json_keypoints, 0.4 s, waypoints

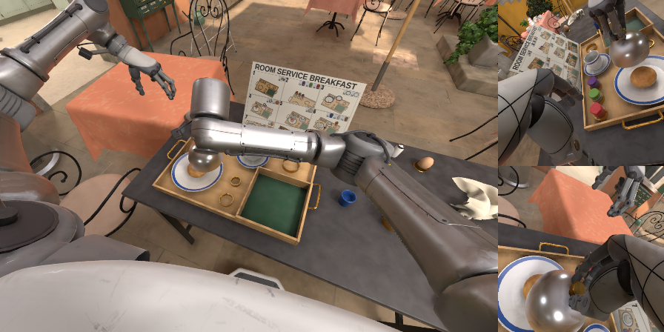R 485 266 1012, 0 -2 -100, 66 75 -1, 14, tips 16 35 134, 26 67 135, 7 64 135, -12 46 60. L 629 492 1052, 0 0 -100, -16 99 0, 95, tips 10 5 134, 26 -106 136, 6 -107 135, -11 -44 71. Base. Head 14 54. Camera 127 22 1457, 56 14 -82, 25 -97 0
{"right": {"points": [485.2, 268.1, 1131.7, 473.9, 252.8, 1011.9, 496.6, 278.6, 1011.4], "thumb": [16.0, 35.2, 133.8], "index": [26.1, 67.2, 135.4], "middle": [6.5, 64.3, 135.0], "ring": [-11.6, 46.3, 59.9]}, "left": {"points": [628.9, 492.2, 1171.6, 619.5, 548.6, 1051.4, 637.7, 435.0, 1051.7], "thumb": [9.5, 4.8, 134.0], "index": [25.6, -106.5, 135.5], "middle": [6.4, -106.7, 135.4], "ring": [-10.6, -43.8, 70.9]}, "base": [0.0, 0.0, 0.000], "head": [0.251, 0.949]}

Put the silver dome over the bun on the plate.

{"right": {"points": [481.9, 313.0, 1099.4, 475.3, 304.7, 979.5, 487.9, 320.2, 979.4], "thumb": [17.0, 61.3, 123.0], "index": [23.0, 52.2, 130.1], "middle": [6.1, 52.9, 129.8], "ring": [-11.6, 46.1, 60.1]}, "left": {"points": [628.9, 492.1, 1171.6, 619.5, 548.6, 1051.4, 637.8, 435.0, 1051.7], "thumb": [9.2, 4.7, 134.0], "index": [25.3, -107.3, 135.5], "middle": [6.4, -106.5, 135.4], "ring": [-10.6, -43.8, 71.0]}, "base": [-0.1, 0.1, 0.000]}
